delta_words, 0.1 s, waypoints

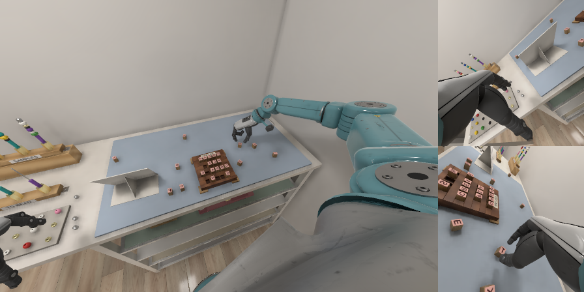R 105 496 538, 0 100 0, -97 0 23, 16, tips 15 25 125, 16 68 126, 6 44 74. L -421 391 74, 0 100 0, 40 0 -92, 96, tips 15 12 123, 21 -106 124, 4 -106 125. Base. Head -35 45. Camera 552, 0 71 71, 100 0 0

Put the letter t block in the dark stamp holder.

R left 1 down 16 near 1 tipaway 0 open 1t500500500i500500500m500499499 L right 0 B500501500 E501500
